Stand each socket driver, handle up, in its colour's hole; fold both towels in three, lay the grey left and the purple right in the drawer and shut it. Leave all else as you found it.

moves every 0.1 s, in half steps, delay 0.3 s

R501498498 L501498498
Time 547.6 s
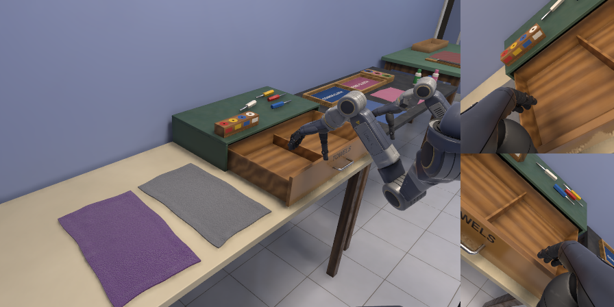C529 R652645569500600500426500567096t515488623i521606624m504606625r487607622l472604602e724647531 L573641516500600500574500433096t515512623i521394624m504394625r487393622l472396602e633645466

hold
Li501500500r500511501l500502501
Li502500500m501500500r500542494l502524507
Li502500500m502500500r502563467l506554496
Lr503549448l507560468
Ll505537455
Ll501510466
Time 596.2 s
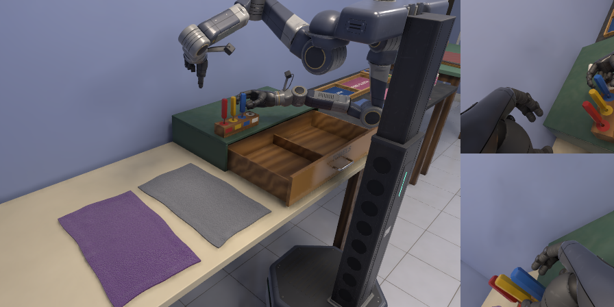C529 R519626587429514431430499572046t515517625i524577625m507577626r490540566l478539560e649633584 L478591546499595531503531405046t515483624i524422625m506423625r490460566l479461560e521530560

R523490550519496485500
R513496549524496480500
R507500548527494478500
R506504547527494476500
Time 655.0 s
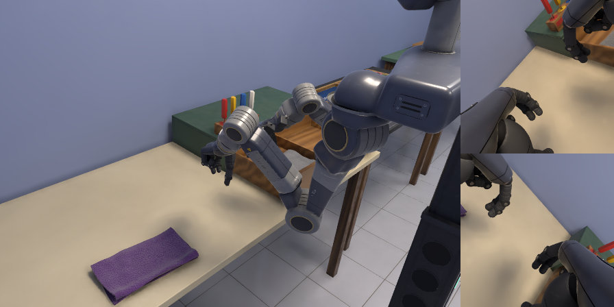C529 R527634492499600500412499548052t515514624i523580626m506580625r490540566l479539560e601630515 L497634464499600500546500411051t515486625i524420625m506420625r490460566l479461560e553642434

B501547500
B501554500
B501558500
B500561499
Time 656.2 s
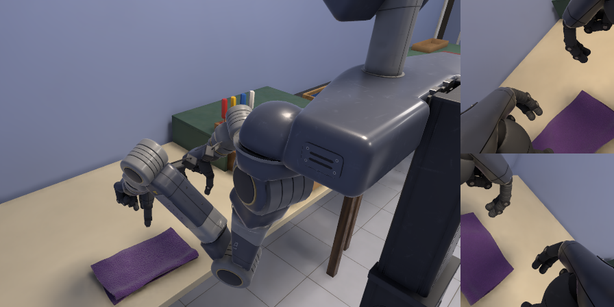C529 R477634444500600500412500548052t515514624i523580626m506580625r490540566l479539560e552630468 L447635416500600501546501411051t515486625i524420625m506420625r490460566l479461560e504642387

B501515500
L505498504500500500500
hold
hold
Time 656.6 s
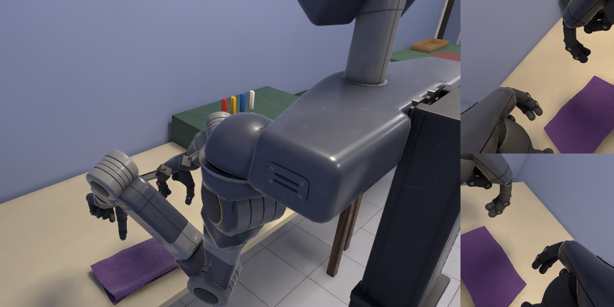C529 R468634436500600500412500548052t515514624i523580626m506580625r490540566l479539560e543630460 L439634408500600501546501411051t515486625i524420625m506420625r490460566l479461560e495642379

hold
hold
hold
hold
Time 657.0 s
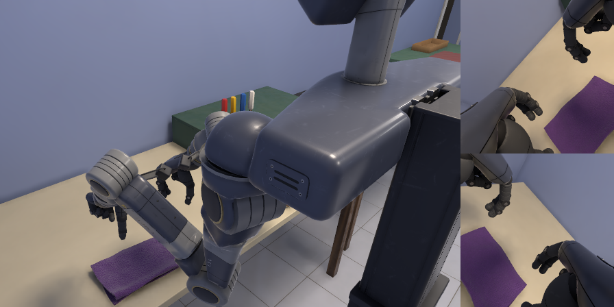C529 R469634437499600500412500548052t515514624i523580626m506580625r490540566l479539560e543630460 L440634408500600501546501411051t515486625i524420625m506420625r490460566l479461560e495642379

hold
R502502501 L502502501
R499520504500502500500 L496518505500502500500
R493540510500504500500 L489540511500504500500
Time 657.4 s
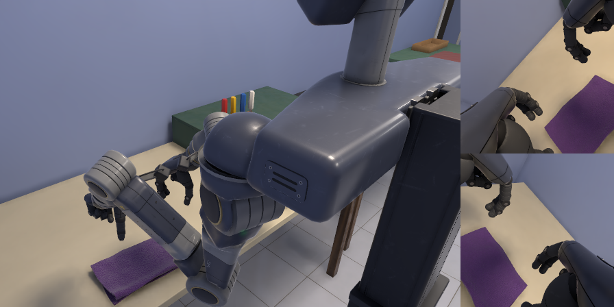C529 R469634436500600500412500548052t515514624i523580626m506580625r490540566l479539560e543630460 L439634408500600501546501411051t515486625i524420625m506420625r490460566l479461560e495642379

R487564517500504500500 L480562519500504500500
R484580520500506500500 L477578525500506500500
R481590522500508500500 L474588526499506502500
R481592522499508502500 L472590525499506502500
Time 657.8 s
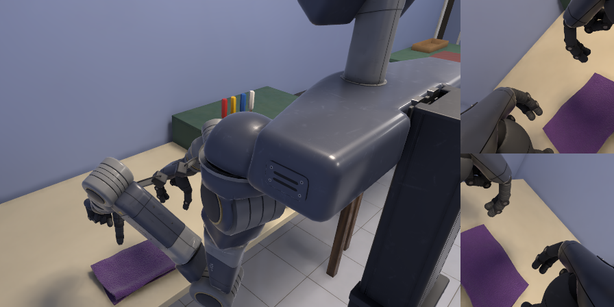C529 R467642439500600500413500550052t515513624i523580626m506580625r490540566l479539560e548633458 L436643411500600500544500410052t515486625i524420625m506420625r490460566l479461560e498644375

R484594520499506502500e530516490 L475592524499506502500
R487592517501504502500e525512492 L480590519501506502500
R493580510 L490580512
R499566504500502500500 L497568503
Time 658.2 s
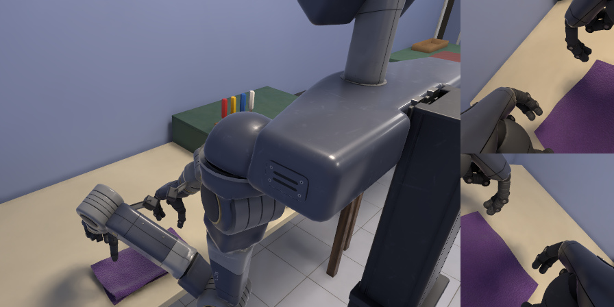C529 R463663443500600500416500554052t515513624i523580626m506580625r490540566l479539560e555638455 L430663416500600499540499408052t515486625i524420625m506420625r490460566l479461560e502646369

R502548499 L502550501
R502532499 L502534499
R502516499 L502516499
hold
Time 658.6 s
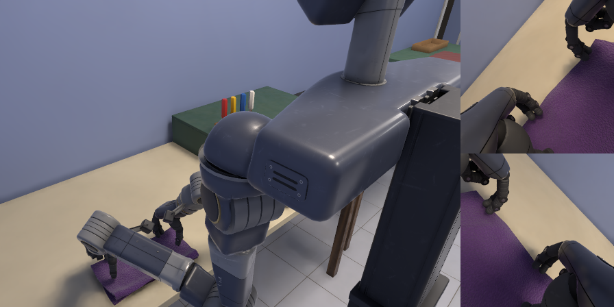C529 R461678445501600500417500555052t515513624i523580626m506580625r490540566l479539560e558640453 L428678418500600500538500408051t515486625i524420625m506420625r490460566l479461560e504646364

R502506501 Li500499500m500498501
R502506501500500500500
Lt501500499
Rt500505500i500496500m500497501 Lt501495499i500504500m500503500
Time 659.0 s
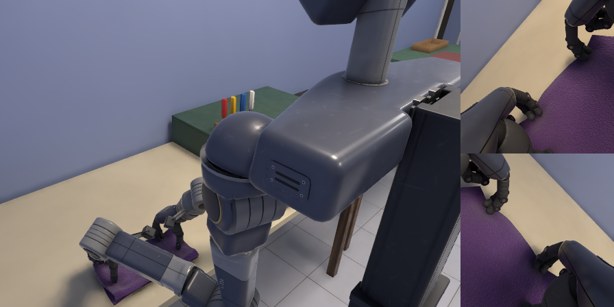C529 R461680445500600500417500555051t515513624i523580625m506580625r490540566l479539560e559640453 L429680418499600501538501408051t514487625i523420625m506421625r490460566l479461560e505646364

Rt500513500i500488500m500489500 Lt501488500i500512500m500512500
Ri500488500m500488500
R502504499t500512500i500487500m500488500 Lt500489500i500512500m500512500
Rt501511500i500486500m500488500 L501506496t500489500i500513500m500512500
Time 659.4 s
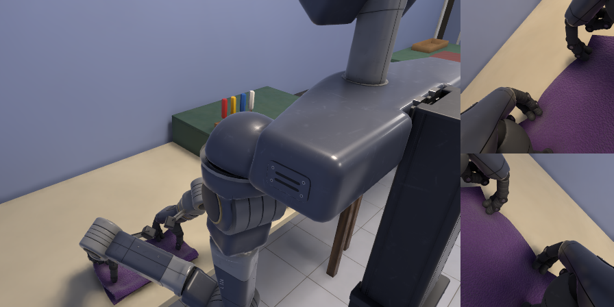C529 R461680445499600500417499555044t515516624i524576626m506576625r490540566l479539560e559640453 L429680418499600501538501408044t515483624i524424625m507424625r490460566l479461560e505646364

R504504501t501511500i500488500m500488500 Lt500489500i500513500m500512500
Rt501511500i499491499m500494500 Lt500488500i500508500m499506500
Rt500502499 Lt500498499i499504499m499503499
Rt501509497i498490497m499493497r500500499l500500499 Lt501490497i498508497m499507497r500500499l500500499
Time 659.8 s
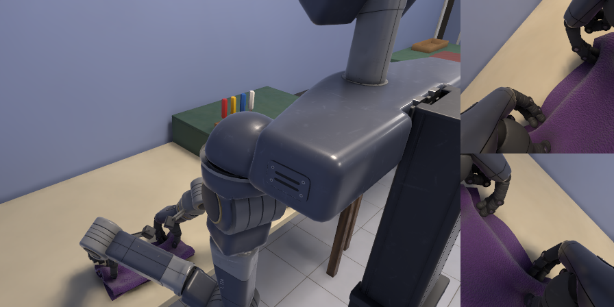C529 R461679445499600500417499555019t515528625i525562627m507562626r490540566l479539560e559640453 L429679418499600501538501407021t515473625i524437627m507437626r490460566l479461560e504646364

Rt501515495i498488496m499490496r500500497l500500497 Lt502485495i498512496m499511496r500500497l500500497
Rt501519495i498487496m499489496 Lt502481495i498513496m499511496l501500497
Rt501517495r500500497l501500497 Li498511497r500500497
Rr500500497 Lr500500497l501499498
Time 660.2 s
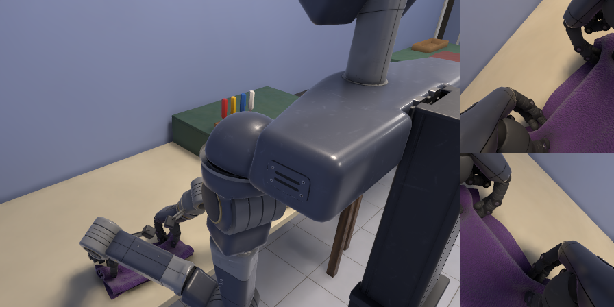C529 R461679445499600500416499555013t515530624i524558626m507559626r490540565l479539559e559640453 L429679419499600501538501407014t515470624i524441626m506441625r490460565l479461558e504646364

Rr500500497l501501498 Lr500500497l500500498
Rr500500497l500501498 Lr500500497l500500498
R506502500r500500497l500500498 L500502494r500500497l500500498
R509484498l500500498 L503484490l500499498
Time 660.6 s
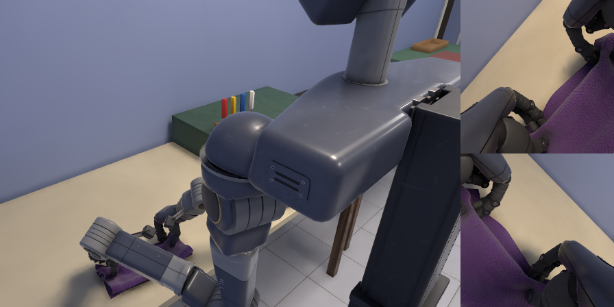C529 R461679445499600500417499555011t515532624i525558626m507559626r490540561l479540555e559640453 L429679418499600501538501407010t515468624i524443626m506443625r490460561l479461555e505646364

R514462496r500501498l500501498 L507464490r500499498l500499498
R519442499l500501498 L514444494l500499498
R525430507r500501499 L523430500m500507497r499499498
R537426525500498500500r499501499l500501499 L535424516500496500500r499499499l500499499
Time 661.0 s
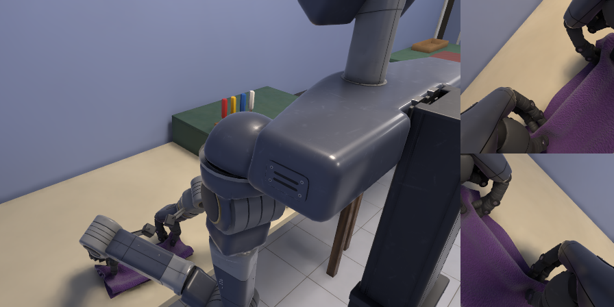C529 R462676444499600500417500555011t515532624i525557626m507558626r490540558l479540553e559640453 L430676418500600501538501407009t515467624i524443626m506443625r490460558l479460553e505647364

R547424540501496498500 L545424531498494499500
R552426550501494498500r500501499 L554424544498494499500r500498499
R555428555r500502499e523498521 L557426547500494500500
R557428557500496500500 L559426550500494500500i498509497
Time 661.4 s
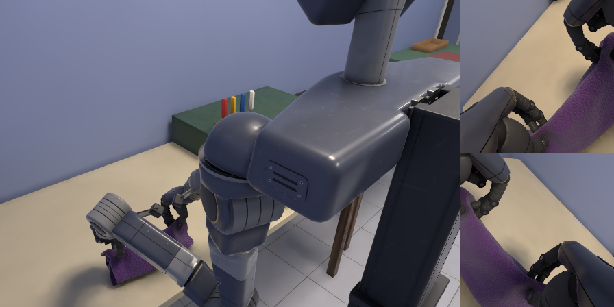C529 R469660448499600500416499554011t515532624i525557626m507558626r490541557l478542551e561640454 L437661421500600500540500408009t515467624i524443626m506443625r490458557l478459551e504646365

R557428557501494498500 L559428550
R561434558501494498500 L560432552500494500500
R562440561501496498500 L564440553
R567452564500496500500 L569452559500496500500e510484553
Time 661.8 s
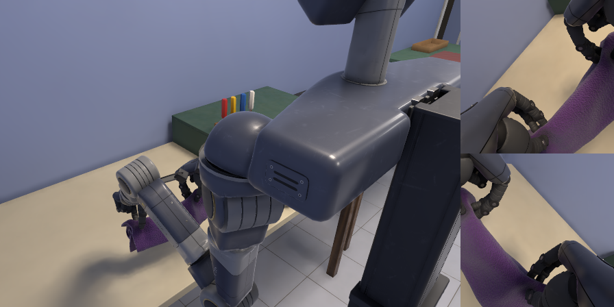C529 R481645461499600500414499551011t516532624i525557626m507558626r490543556l478542551e566640458 L450645433500600500543500410009t515467624i524444626m506443625r490457556l478458551e503645372

R572466568 L573464564
R576480571 L577478567498498499500
R576490571501500498500 L575490567
R576496569e541502495 L574496569500498500500
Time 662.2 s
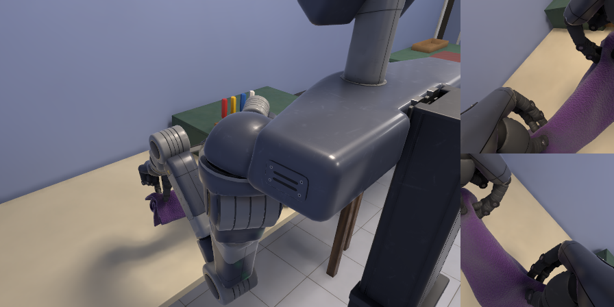C529 R495634475499600500412499548011t516532624i525557626m507558626r490543556l478542551e571640461 L464635446500600500545500411009t515467624i524444626m506443625r490457556l478458551e505642382

R576498569 L572498568
R572498568 L571498566
R566498562 L564498560
R551498547 L550498545
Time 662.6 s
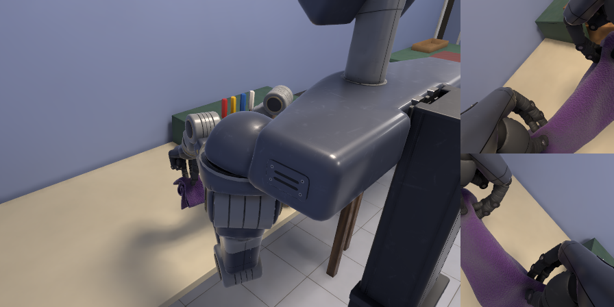C529 R511633490499600500412499548011t516532624i525557626m507558626r490543556l478542551e580641459 L481634462500600499546500411009t514467624i524444626m506443625r490457556l478458551e509639389

R535498531 L532496528
R517498513 L514496510
L502498501
R501498498
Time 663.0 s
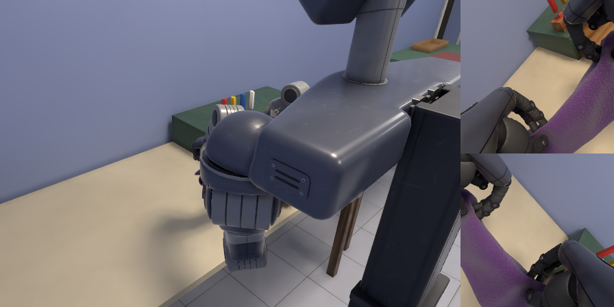C529 R523633502499600500412500548011t516532624i525557626m507558626r490543556l478542551e584640459 L493634473500600499545500411009t514467624i524444626m506443625r490457556l478458551e512636394

L497498495
hold
hold
hold
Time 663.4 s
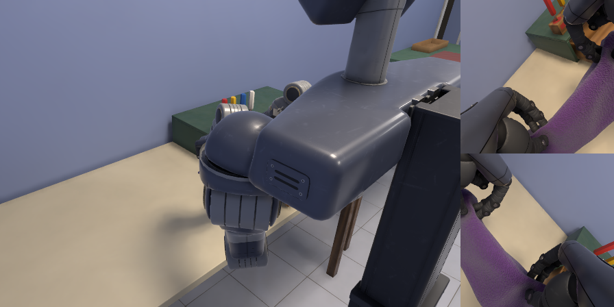C529 R524633502500600500412500548011t516532624i525557626m507558626r490543556l478542551e584640459 L493634474500600500545500411009t514467624i524444626m506443625r490457556l478458551e512636394

B500498500
B500493500
B500486500
B500480500
B499475500
B499469500
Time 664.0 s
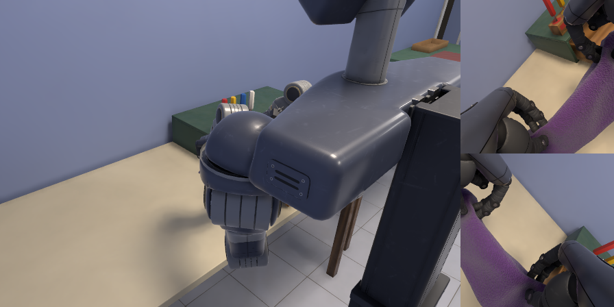C529 R524633503500600500412500548011t516532624i525557626m507558626r490543556l478542551e586640462 L494634475500600500546500411009t514467624i524444626m506443625r490457556l478458551e514636396

B500464500
B500459500
B499455500
B499451500
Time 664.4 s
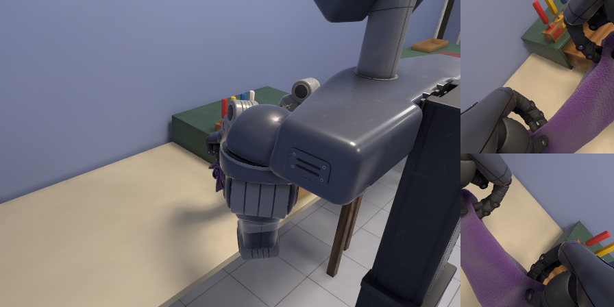C529 R534633512500600500412500548011t516532624i525557626m507558626r490543556l478542551e596640471 L503634483500600500545500411009t514467624i524444626m506443625r490457556l478458551e524636405

B499447500
B499443500
B499440500
B499438499
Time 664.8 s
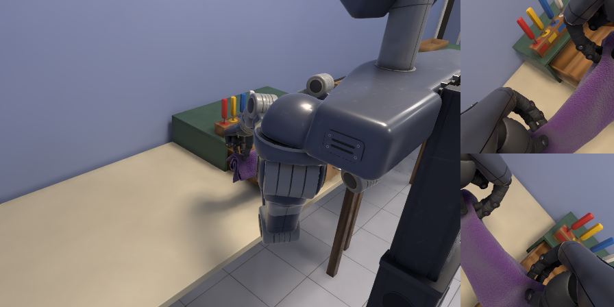C529 R548633526500600500412500548011t516532624i525557626m507558626r490543556l478542551e611640486 L518634498500600500545500411009t514467624i524444626m506443625r490457556l478458551e539636420

B499437499
B499436500
B499435500
B499434500
